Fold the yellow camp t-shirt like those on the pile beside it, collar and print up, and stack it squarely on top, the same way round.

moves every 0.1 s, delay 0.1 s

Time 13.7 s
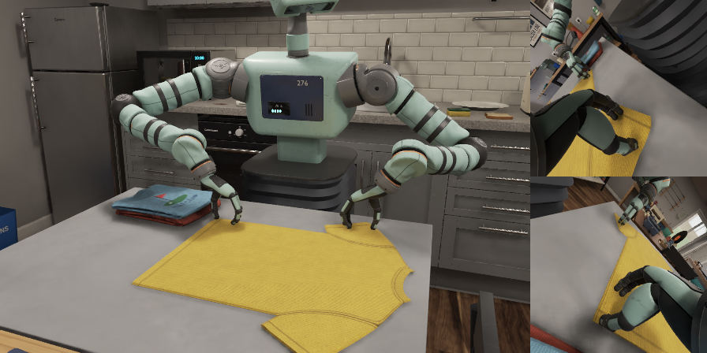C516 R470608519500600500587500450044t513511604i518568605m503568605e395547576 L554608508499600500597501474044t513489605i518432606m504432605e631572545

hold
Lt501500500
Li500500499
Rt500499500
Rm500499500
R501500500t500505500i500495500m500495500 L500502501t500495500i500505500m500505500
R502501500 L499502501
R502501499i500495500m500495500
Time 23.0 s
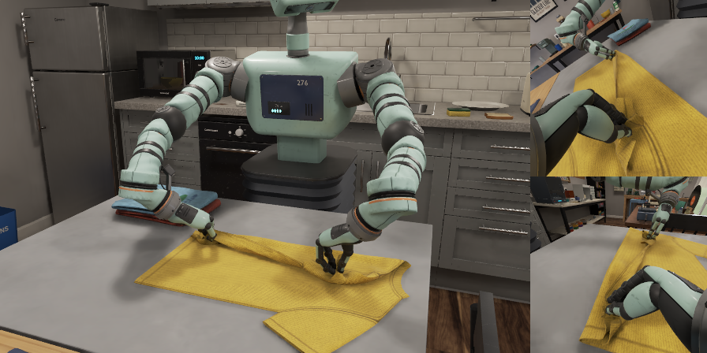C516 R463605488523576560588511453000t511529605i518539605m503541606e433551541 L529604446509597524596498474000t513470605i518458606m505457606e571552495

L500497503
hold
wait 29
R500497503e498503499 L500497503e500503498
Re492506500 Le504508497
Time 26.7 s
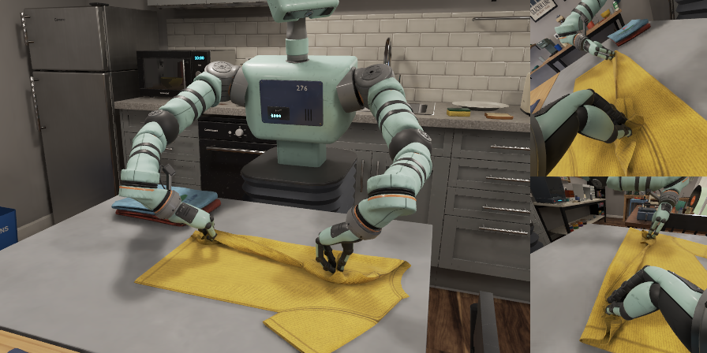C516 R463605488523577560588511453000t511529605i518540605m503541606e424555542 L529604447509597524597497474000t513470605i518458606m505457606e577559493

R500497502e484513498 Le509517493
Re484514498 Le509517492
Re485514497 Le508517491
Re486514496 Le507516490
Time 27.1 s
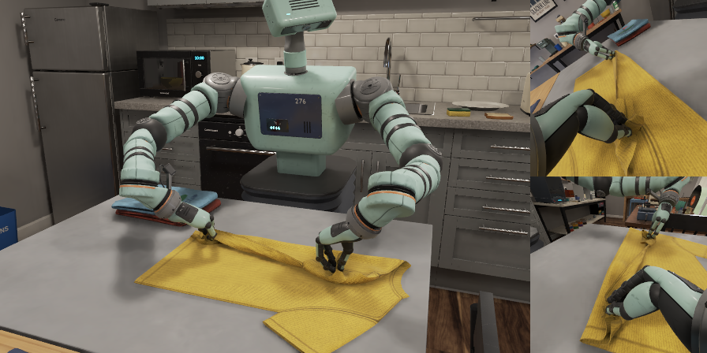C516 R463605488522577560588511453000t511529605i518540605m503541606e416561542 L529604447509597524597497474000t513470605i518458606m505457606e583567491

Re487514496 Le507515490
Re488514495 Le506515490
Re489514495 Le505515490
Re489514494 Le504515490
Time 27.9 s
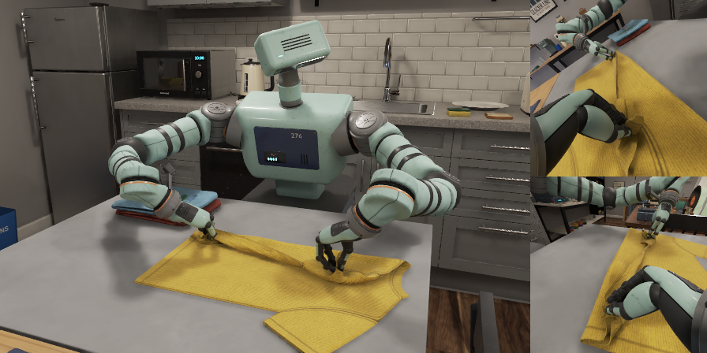C516 R463604488523577560588511453000t511529605i518540605m503541606e404573539 L529604447509597524597497474000t513470605i518458606m505457606e591581482

Re495512494 Le501510492
R500499501e497509494 L500498502e499508493
Re499508495 L500499502e498507495
L500500501e497505496
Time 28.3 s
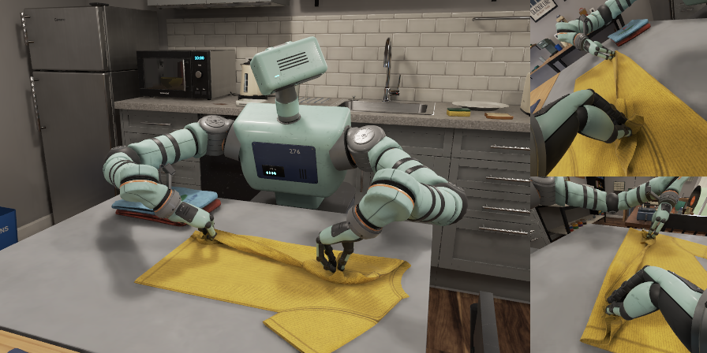C516 R463605488523577560588511453000t511529605i518540605m503541606e401577537 L529604447509597524597497474000t513470605i518458606m505457606e592584480

Le496504497
L500500501501500500500
hold
hold
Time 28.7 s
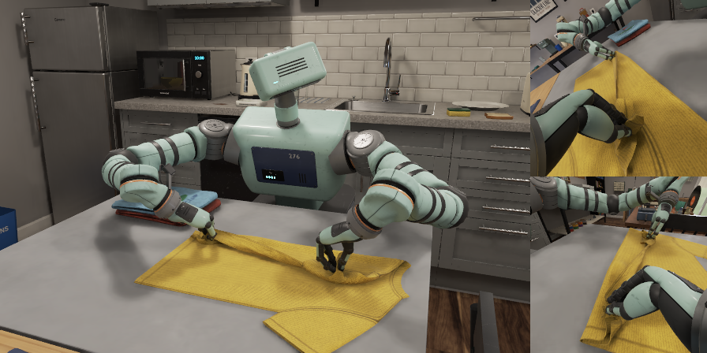C516 R463604488523577560588511453000t511529605i518540605m503541606e401577537 L529604447509597524597498474000t513470605i518458606m505457606e592585479

hold
hold
hold
R500496503499500501500 L501493504499499500500
R501492504 L502486506
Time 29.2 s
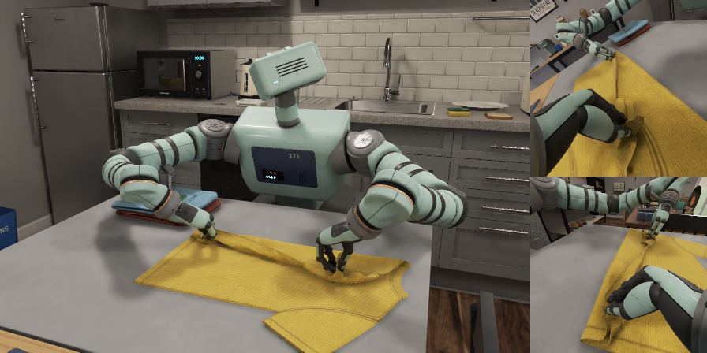C516 R463604488523577560588511453000t511529605i518540605m503541606e400577537 L529604447509597524597498474000t513470605i518458606m505457606e593584480

R501489505499500501500 L502482508499499500500
R501488505499500501500 L503481508499499500500
R501488506498500501500 L503480509498499500500
R501489506 L504480511
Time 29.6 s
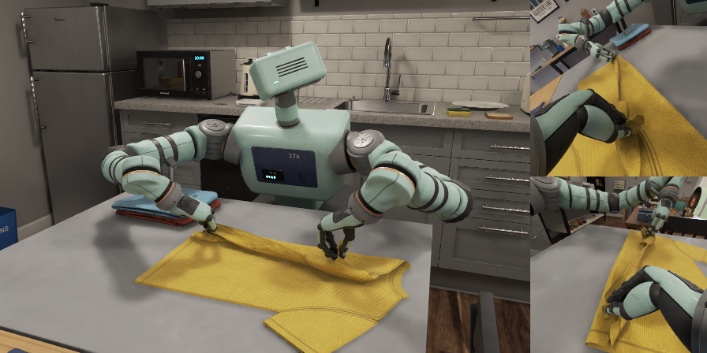C516 R463600490521578559587512453000t511529605i518540605m503541606e399574538 L530596450508597522597497476000t513470605i518458606m505457606e596580480

R501489507498501501500 L504480512499498501500
R501489507498501501500 L504481512499498501500
R502491508498500501500 L505482514498499500500
R502492509498500501500 L505484515498499500500
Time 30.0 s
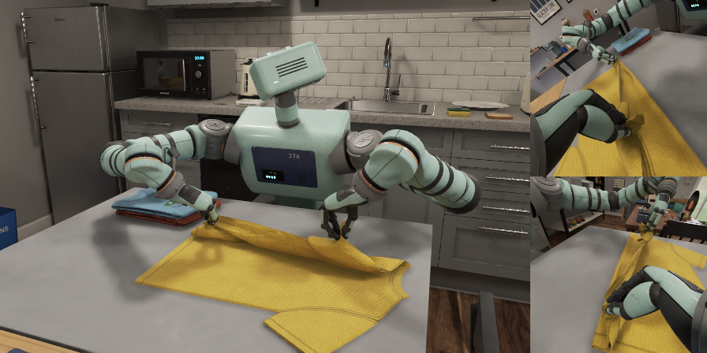C516 R464596492521580556587511452000t511529605i518539605m503541606e397572540 L532588455507598520597497478000t513470605i518458606m505457606e601576482

R502493509498501501500 L505486515499498500500
R502495509498501501500 L506487515499498500500
R502497509498501501500 L506490516499499500500
R502498509498501502500 L506493517499499500500
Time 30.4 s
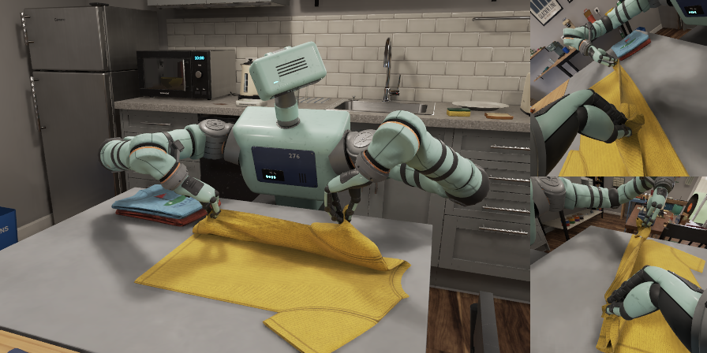C516 R465594496520583553586511450000t511529605i518539605m503541606e395571542 L534582461507598518598497480000t513470605i518458606m505457606e606572485

R503499509 L506496516498498501500
R503500510499500501500 L506497516
R502501511498501501500 L506498517499499500500
R502501511498501501500 L506499517499498500500
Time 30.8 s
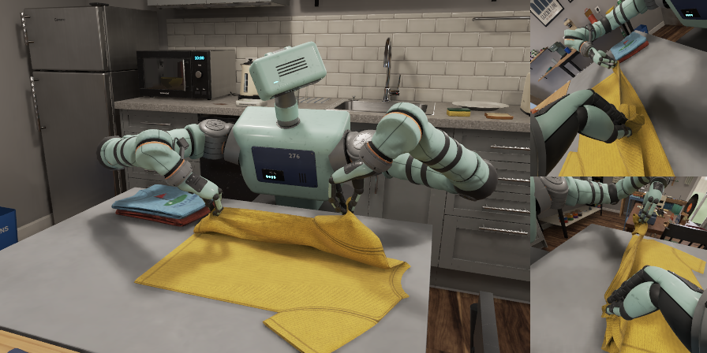C516 R466594499518584551585512449000t511529605i518539605m503541606e393570545 L537581468505599515598497483000t513470605i518458606m505457606e612571489

R503501510498501501500 L505499517499498500500
R503502509 L505500516499499500500e507503506
R502502509499500501500 L506500515499499500500
R502502508499500501500 L505500513
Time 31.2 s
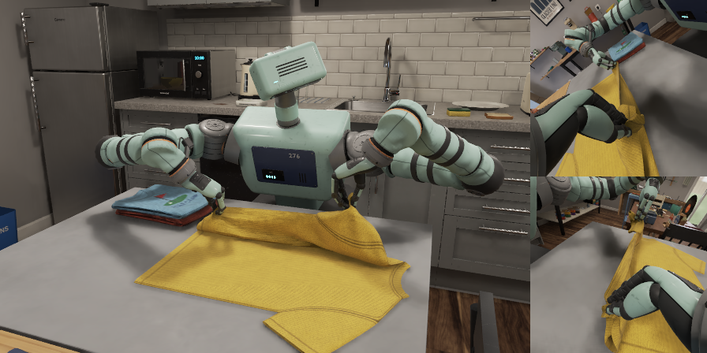C516 R467595503518586548584512448000t511529605i518539605m503541606e392571547 L539581475505599513599497485000t513470605i518458606m505457606e617571494

R501501505 L503499508
L500499503500500500500
hold
R500499501 L500499501
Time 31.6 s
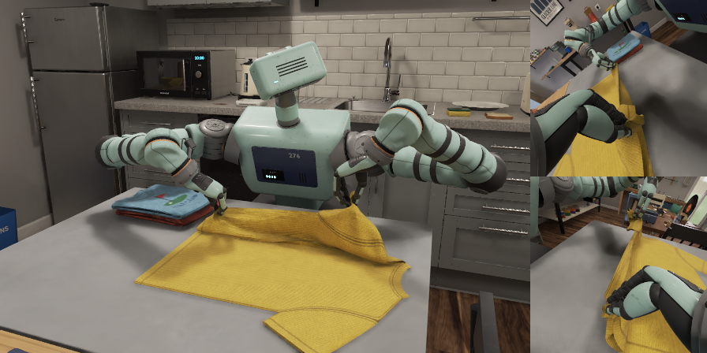C516 R468596505517586548584512448000t511529605i518539605m503541606e392571548 L540582477505599513599497486000t513470605i518458606m505457606e618571495

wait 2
R500498502
hold
R500498501
hold
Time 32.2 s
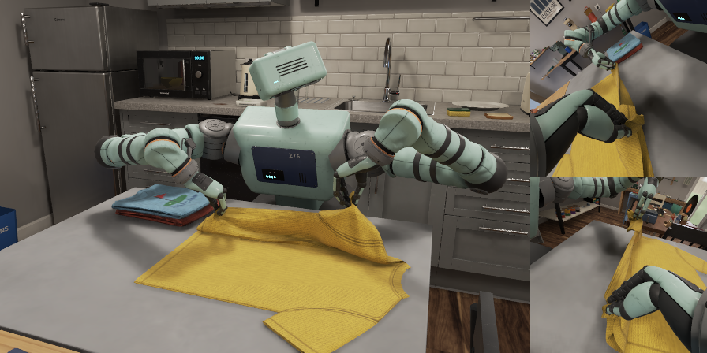C516 R468596505517586548584512448000t511529605i518539605m503541606e392571548 L540582477505599513599497486000t513470605i518458606m505457606e618570495

hold
R500495502499501501500 L502491502499500501500
R500492503 L503484503
R500491503499500501500 L503483504
R500492503499500500500 L503485504499500500500
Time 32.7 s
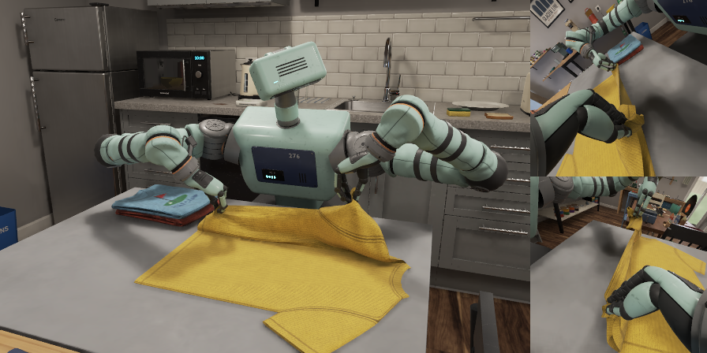C516 R468594505517587547584512447000t511529605i518539605m503541606e391569548 L541578478504599512599498486000t513470605i518458606m505457606e619568495

R500493503498500500500 L503488504498500501500
R500494503 L503492504
R500495503499500501500 L503498504499500500500
R500497503 L503504504
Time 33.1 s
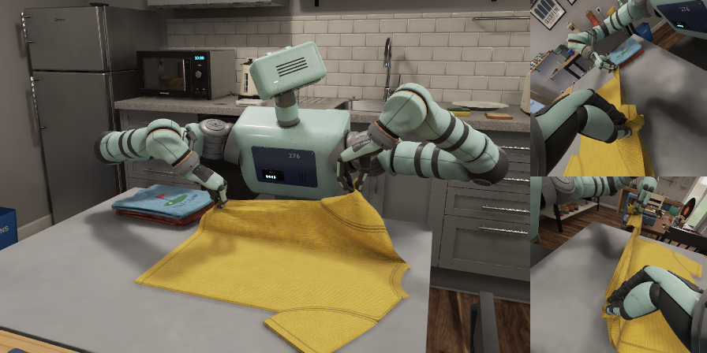C516 R468592506516588545584512447000t511529605i518539605m503541606e391568549 L542574479503599510599498486000t513470605i518458606m505457606e620566497

R500501503 L503512505
R500504503 L503518505
R500507503501500499500 L502519504500499500500
R499509503502500499500 L501517502501499500500
